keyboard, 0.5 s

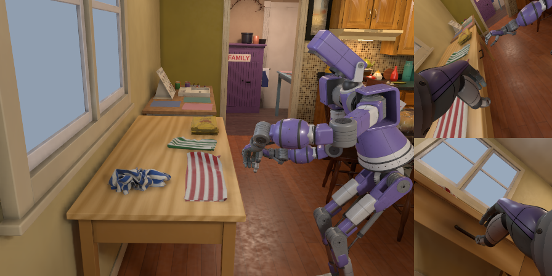R 245 702 1872, -86 50 -6, -50 -86 -5, 30, tips 15 25 124, 21 69 126, 4 70 125, -12 70 122. L 218 567 1388, -1 100 4, 20 4 -98, 30, tips 15 -24 124, 21 -70 125, 4 -69 125, -13 -70 121. Base. Camera 1450, 1 30 95, 100 -2 0

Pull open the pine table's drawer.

R> a2 f5 s3 k1 e2 j2 index 0 1 0 L> x1
